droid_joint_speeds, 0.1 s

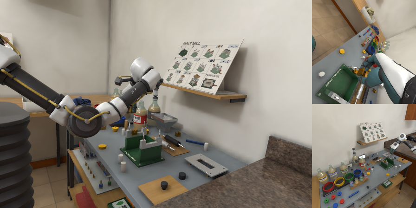R joints 41 28 81 -119 102 103, 529 -231 242, 25 -5 -97, 15 99 -2, 18, tips 15 29 124, 24 62 125, 6 62 125, -10 43 56, -22 42 51. Torso joints 417. Base. Camera -79 -877 471, 75 62 -22, 65 -76 8

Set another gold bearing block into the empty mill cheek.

[0.13, 0.30, -0.63, 0.10, -0.31, -0.39, 0.97, 0.000, 0.000, 0.000, 0.000, 0.000, 0.000, 0.000, 0.000, 0.000, 0.000, 0.000, 0.000, 0.000, 0.000, 0.000, 0.000, 0.000, 0.000, 0.00]
